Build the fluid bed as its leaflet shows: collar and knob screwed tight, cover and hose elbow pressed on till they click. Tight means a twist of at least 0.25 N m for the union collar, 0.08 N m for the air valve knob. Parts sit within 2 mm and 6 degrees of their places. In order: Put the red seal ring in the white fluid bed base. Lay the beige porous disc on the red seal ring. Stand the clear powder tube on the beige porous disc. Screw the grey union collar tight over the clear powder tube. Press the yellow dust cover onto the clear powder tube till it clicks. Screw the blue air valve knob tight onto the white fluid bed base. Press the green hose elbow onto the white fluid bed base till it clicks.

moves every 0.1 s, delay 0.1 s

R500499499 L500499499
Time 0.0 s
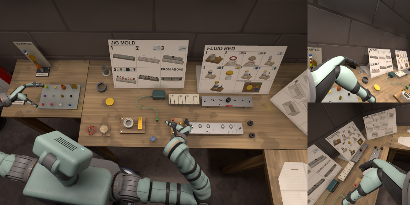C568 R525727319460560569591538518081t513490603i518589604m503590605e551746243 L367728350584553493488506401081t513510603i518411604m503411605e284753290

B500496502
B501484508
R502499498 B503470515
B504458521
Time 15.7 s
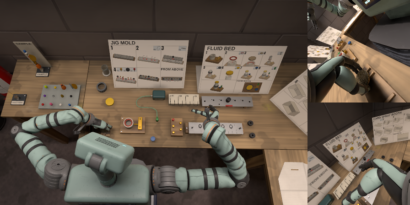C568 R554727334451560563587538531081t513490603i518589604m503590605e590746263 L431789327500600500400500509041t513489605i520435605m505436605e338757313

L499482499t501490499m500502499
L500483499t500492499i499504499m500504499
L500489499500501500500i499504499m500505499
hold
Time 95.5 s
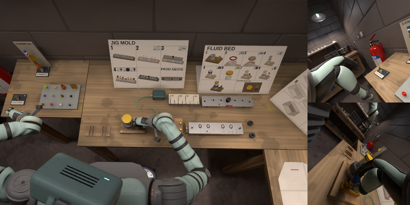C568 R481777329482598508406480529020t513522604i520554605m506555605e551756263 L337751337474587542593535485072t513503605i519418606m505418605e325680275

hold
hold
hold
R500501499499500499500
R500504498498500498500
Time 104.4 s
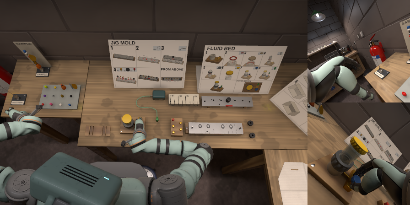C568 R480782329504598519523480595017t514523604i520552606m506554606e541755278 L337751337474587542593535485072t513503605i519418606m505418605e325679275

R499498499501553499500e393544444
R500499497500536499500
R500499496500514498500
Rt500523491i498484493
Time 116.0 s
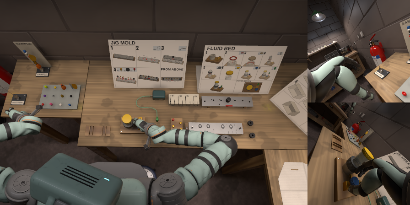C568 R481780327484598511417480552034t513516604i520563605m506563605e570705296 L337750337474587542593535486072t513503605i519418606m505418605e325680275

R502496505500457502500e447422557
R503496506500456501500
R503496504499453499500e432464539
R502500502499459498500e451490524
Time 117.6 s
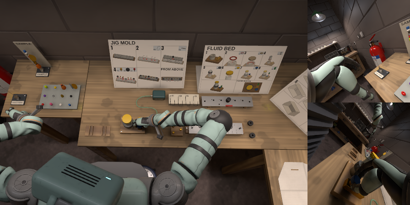C568 R480782329481598507408480534018t509523603i520553604m505554604e568704299 L337750337474587542593535485072t513503605i519418606m505418605e325679275

R498499497500549501500t508525491m499489496
R498498498501549501500
R498498499502549501500
R498499499502549500500e459568478
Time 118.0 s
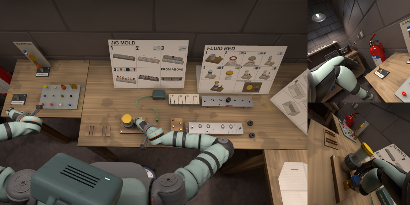C568 R480782329491598517455480587018t511524603i520554604m505554605e565733284 L337750337474587542593535486072t513503605i519418606m505418605e325679275

R497499499501549500500
R497498500501548500500
R497498500501548499500t506524491i498489496
R498498501501549499500
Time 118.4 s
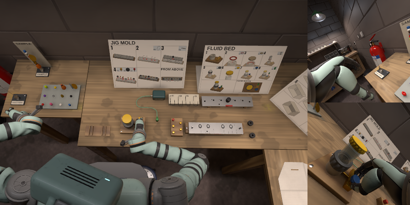C568 R480782329504598519525480595018t512523604i520555605m505553605e536761269 L337750337474587542593535486072t513503605i519418606m505418605e325680275

R498498501501549499500e408523470
R499499500500535498500
R499499500500515499500
hold
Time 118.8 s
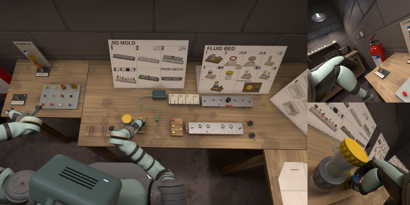C568 R480782329515598513573480565018t513524604i519555604m505553605e509767260 L336751337474587542593535486072t513503605i519418606m505418605e325680275

R501499500501501500500
R500499500
Rt504523492m500491496
Rt502511497i499494499m500496498
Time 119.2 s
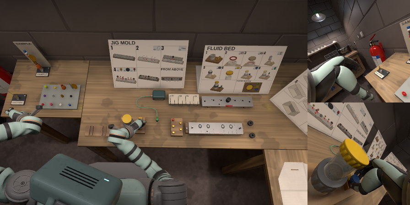C568 R480782329515598513574480564018t513524604i519555604m505553605e509767260 L337751337474587542593535485072t513503605i519418606m505418605e325680275

R500498500500501500500t500499500i500499500m500499500
Rt500499500i500501500m500501500
R500497500500499500500t500499500i500501500m500501500
R499493499500493500500t500499500i500502500m500502500
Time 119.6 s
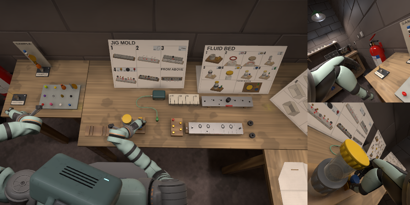C568 R480782329516598513575480563022t512521604i520557605m504555605e508767260 L337751337474587542593535485072t513503605i519418606m505418605e325680275

R499489497500486500500t501497500i500503500m500503500
R500491496500475500500t500494500i500505500m501507499e544497513
R502495497501461500500t500495500m501506500
R504498498500453500500
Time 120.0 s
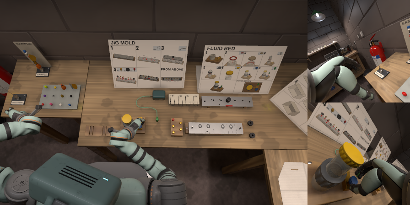C568 R479779328511598518552479583030t513518604i520561605m505560605e528764266 L336751337474587542593535485072t513503605i519418606m505418605e325680275

R505499498499451500500e591447542
R504499498499451501500e581431540
R504499499498451501500e567425531
R504498499498451501500e552426522
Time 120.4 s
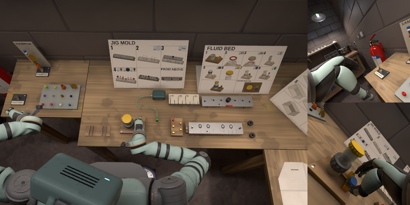C568 R480779328497598521482478596034t513516604i519562605m505563605e562738283 L337751337474587542593535485072t513503605i519418606m505418605e325679275

R503498499499450501500e536429518
R503498500499450501500
R503498501498450501500
R501497502498452502500
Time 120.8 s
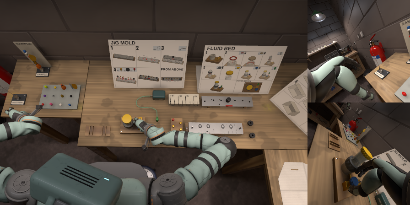C568 R480779327485598513421480558034t513516604i519562605m505563605e571708294 L337750337474587542593535486072t513503605i519418606m505418605e325679275

R501496505499456503500
R503496506500457501500e435430555
R503496506500454499500e430453543
R502499503499456498500e445482528
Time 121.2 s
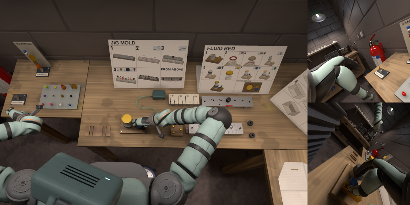C568 R481779329477597500403477494034t513516604i519562605m505563605e548681315 L337751337474587542593535485072t513503605i519418606m505418605e325680275

R501504500499467498500e466505516
R500508498499479499500t500504500i501497500m500496500e481513509
R500505499500489499500t500509500i501491500m500490500e489509505
R500503499t500511500i500489500m500488500
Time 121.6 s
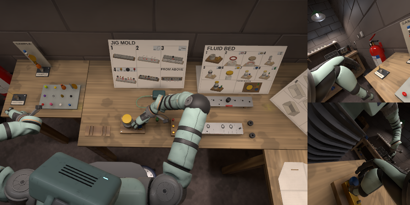C568 R481781329481598490414479454030t513518604i520561605m505560605e538684319 L337751337474587542593535485072t513503605i519418606m505418605e325680275

R500500499500500500500t500503501i500491500m500495500
R500499499500509500500t500497500m500500499
R499499499500527500500t500508498i499498499m500495498
R499500498500542501500t501520494i498494498m500490496
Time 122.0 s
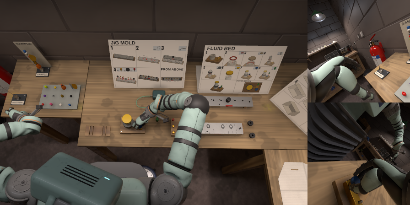C568 R480782329481598492410479463022t513518605i521552605m505555605e544684317 L337751337474587542593535485072t513503605i519418606m505418605e325680275

R500499497500547501500t503530489i498491496m499487494
R499499497500547500500m499489495
R499499496500547500500i499491497m499488495
R499499497500547500500e535577444
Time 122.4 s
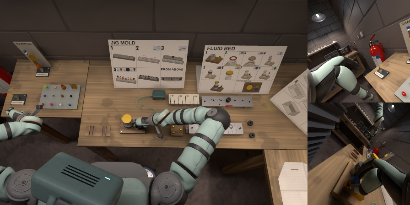C568 R480782329481598506407480530018t512521604i520551604m505552605e567702300 L337750337474587542593535485072t513503605i519418606m505418605e325680275

R500499498501548500500t505527490m500487494
R499499499502549501500i498490496m500485493e494568465
R499499499502549501500
R499499499502549500500
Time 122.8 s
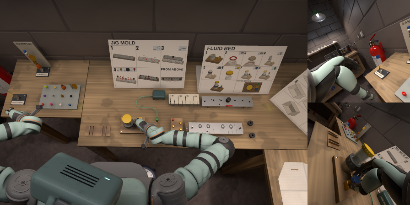C568 R480782329490598517450480584017t512523604i521552605m505554606e566732285 L337751337474587542593535486072t513503605i519418606m505418605e325680275

R499499499501549500500
R499498500501548500500t504525491e434565469
R499498500501548499500
R499498499501549499500
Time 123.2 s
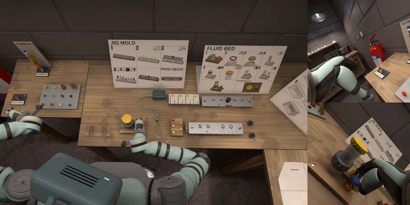C568 R480782329503598519520480596017t514523604i521552605m505553605e539760271 L337751337474587542593535485072t513503605i519418606m505418605e325679275

R500499499501548499500e409527467
R500499499501540499500
R500499498501522499500
Rt500524491
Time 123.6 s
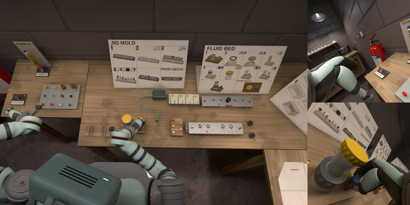C568 R480782329514598513573480566017t515523604i521552605m505554606e509767260 L336751337474587542593535485072t513503605i519418606m505418605e325680275

hold
hold
R501499498500501499500t499515496i498493498m500491496
R501498499500502499500t500503500i500499500m500498500
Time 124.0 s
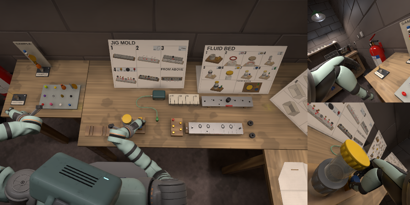C568 R480782329515598513574480564017t515523604i521552605m505554606e508767260 L337751337474587542593535485072t513503605i519418606m505418605e325679275

R500497498500500500500t500499500i500501500m500501500
R500496498501497500500t500499500i500501500m500501500
R499492497501491500500t500498499i500501499m500501499
R499489496500482500500t500498499i500502499m500502499e527499508
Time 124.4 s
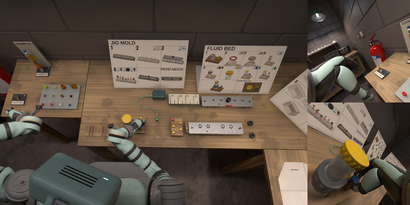C568 R480781329515598514572479566022t515521605i521555605m505556606e510767260 L337751337474587542593535485072t513503605i519418606m505418605e325679275

R501492497500469500500t499494500i500507500m500507499e557493519
R502497498500458500500e582479531
R504499498500452500500t498497501i499505501m500504500
R505499498499451501500i499502500
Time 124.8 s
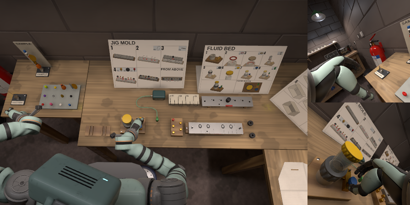C568 R479778328507597521529478593033t514516604i521561605m505562605e542758273 L337751337474587542593535485072t513503605i519418606m505418605e325679275

R504499499498451501500t499500500
R503498499498451501500e561426528
R503498499499451501500
R503498499499451501500
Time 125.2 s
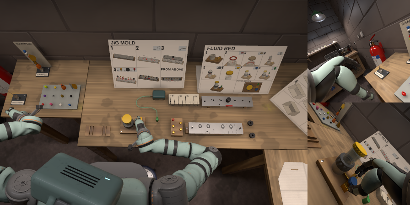C568 R480779328492598519458479588034t513516605i520562605m505563605e568728285 L337751337474587542593535485072t513503605i519418606m505418605e325680275

R503498500499450501500e514430528
R503498501498451502500
R502497503498455502500
R501496506500459502500
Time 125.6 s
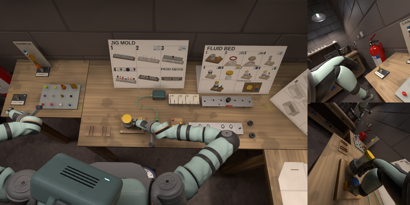C568 R480779327481598508409479537034t513516604i520562605m505563605e567698301 L337750337474587542593535486072t513503605i519418606m505418605e325680275

R502496506500458501500
R503496505500454499500e430459540
R502500502500459498500e453489523
R500506499499470498500t500501500m500499500e472508513
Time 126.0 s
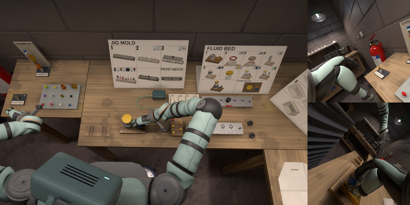C568 R481779329478598496406478475034t513516604i520562605m505563605e542680317 L336751338474587542593535485072t513503605i519418606m505418605e325679275

R500508499499482499500t500506500i500494500m500494500e485512507
R500504499500492499500t500512500i500489500m500488500e494509503
R500502499t500512500i500489500m500489500e501507500
R500500499500501500500t500503499i500501500m500500499e503504499
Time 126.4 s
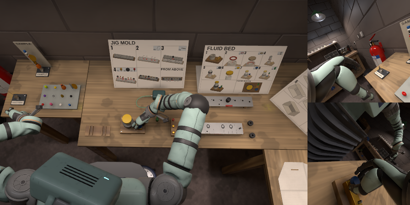C568 R481782329482598490414479454022t513521605i520555605m506555606e539685319 L337750337474587542593535485072t513503605i519418606m505418605e325679275

R500500498500514500500t501512496i499500499m499497497e517503493
R499500498500534500500t502521492i499495497m499492495
R499499498500545501500t502525491i499491497m499490496
R498498497500548501500t501526490i499490497m500489496
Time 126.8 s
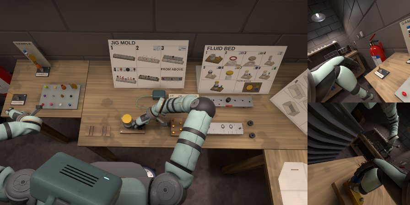C568 R480782329480598497403479485019t515522604i520553604m505554604e553688313 L337751337474587542593535485072t513503605i519418606m505418605e325679275

R497498497500548501500
R497499497500547500500
R499499498500548499500t501526490i499493498
R499499499501549500500t503526490e504570460
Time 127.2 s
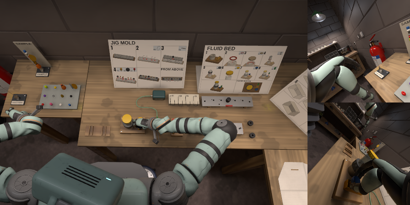C568 R480782328483598510417480553017t512523604i520551604m505555605e570713293 L337750337474587542593535485072t513503605i519418606m505418605e325679275

R499499500502549501500m499487495
R499499501502549501500
R500499501501549500500e457568478
R500500501501549500500t509525490
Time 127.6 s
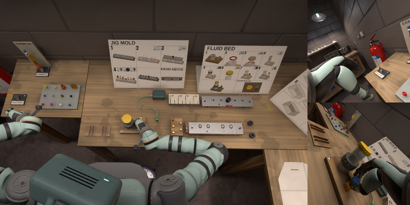C568 R480782329494598519474480594017t507524603i521551604m505556605e559742282 L337751337474587542593535486072t513503605i519418606m505418605e325680275

R501500501501550499500
R501499500500549499500t515525491i497493497e416554461
R500499499500537499500
R499500498500517499500t519524491i497491497m500490496
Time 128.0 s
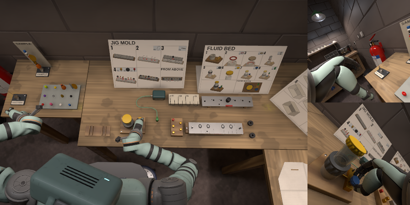C568 R481782329508598518542480589014t503526602i521553604m505553604e530764267 L337751337474587542593535485072t513503605i519418606m505418605e325680275

Rt512522492i498491497m500492496
hold
Rt511520493
Rt511517495i499492497m499494497
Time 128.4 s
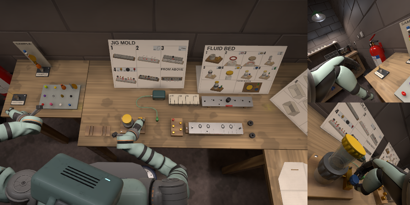C568 R481782329510598518549479585012t502528602i520554605m505552604e528764266 L337750337474587542593535485072t513503605i519418606m505418605e325680275

R498498499500499500500t509505500i499499500m500501500
R498498500500498500500t507493502i500506501m500508501
R498497500500498500500t506489502i500508501m501510501
R498496500500498500500t509489501i500508500m500509501
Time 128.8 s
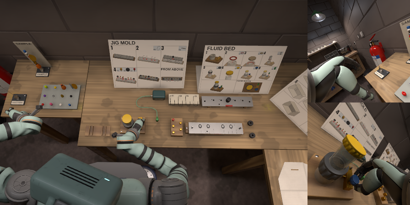C568 R480782329510598518547479586021t504523603i520557605m505557605e528764266 L337751337474587542593535485072t513503605i519418606m505418605e325680275

R500496499500497500500t509492501i500504500m500504501
Rt505497500m500501500
Rt502500500
Rt499501500
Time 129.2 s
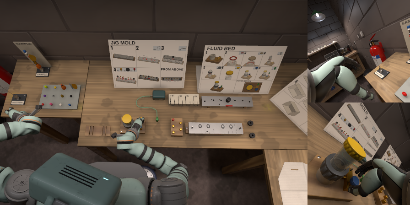C568 R480781329509598519545479587035t514515604i520563605m505563605e529764267 L337751337474587542593535485072t513503605i519418606m505418605e325679275

hold
hold
R501495500500498500500
R501489500499496499500
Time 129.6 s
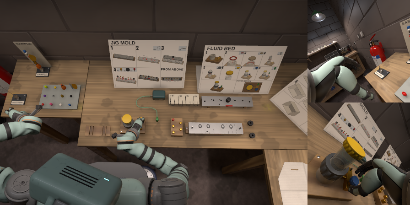C568 R480780329509598519544479588035t513516604i520563605m505563605e530764267 L337751337474587542593535485072t513503605i519418606m505418605e325679275

R502488499498492499500t500502500i500499500m500499500e508495508
R503490500498486499500t501510498i500495499m500495499e521490514
R505493501497483498500t500503500i500498500m500499500e528486516
R507495502496482498500t501510498i499495499m500495499e531482517
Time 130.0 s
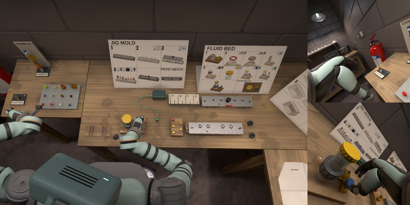C568 R481776330509598517526481595026t513521604i520560605m505560605e537760272 L337751337474587542593535485072t513503605i519418606m505418605e325680275

R509495503497482498500t499497501i500501501m500501501e534477517
R511496504497482498500e535474516
R512496505497482499500e535471514
R513497506497482499500t500497500e535468512
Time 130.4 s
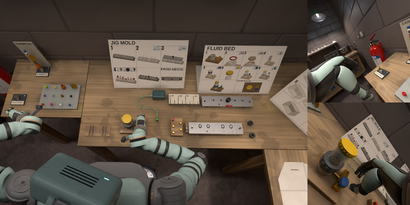C568 R485775332508599515498486599029t512519604i520561606m505561606e553749279 L337751337474587542593535485072t513503605i519418606m505418605e325680275

R515498506497482499500e534466509
R516499506497482499500e531466505
R516500506497482499500
R516500507497482500500
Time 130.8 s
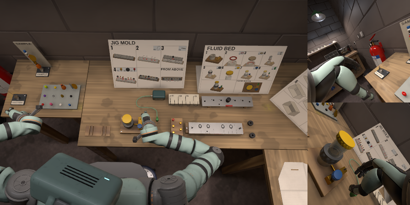C568 R491775335507599512470490595030t513518604i520561606m505561606e566734282 L337751337474587542593535485072t513503605i519418606m505418605e325679275

R515501507497482500500
R514503506497482499500
R513503505497482499500
R512503505497482500500
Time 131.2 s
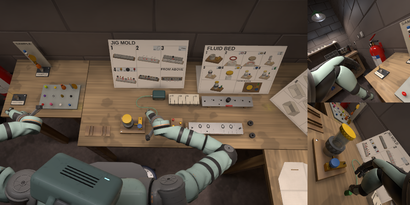C568 R497777338505599509445495583030t513518604i520561606m505561606e574722282 L337751337474587542593535485072t513503605i519418606m505418605e325680275

R511504504497482500500
R510504504497482500500
R508504504498482500500
R507504503498482500500
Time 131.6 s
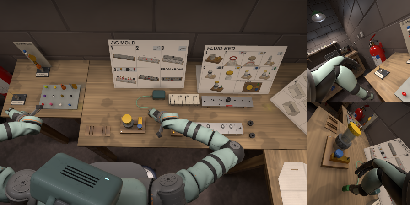C568 R502779340503600506424499565030t513518604i520561606m505561606e576713284 L337751337474587542593535485072t513503605i519418606m505418605e325680275

R506504502498482500500
R506504502498481500500
R504504501498481500500
R503504501498482500500
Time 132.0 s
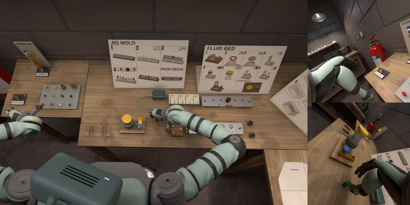C568 R504782341502600504409500541030t513518604i520561606m505561606e575707288 L337751337474587542593535485072t513503605i519418606m505418605e325680275

R502503500498482500500
R501502499498481501500
R500502499498481501500
R500501499498482501500
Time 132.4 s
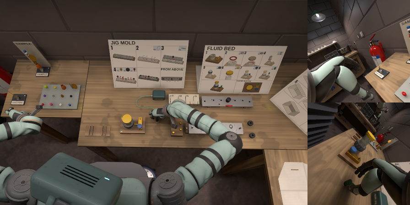C568 R504784341500600501401500514030t513518604i520561606m505561606e573710291 L337751337474587542593535485072t513503605i519418606m505418605e325680275

R500500499499487501500
R500499499500494500500
hold
hold
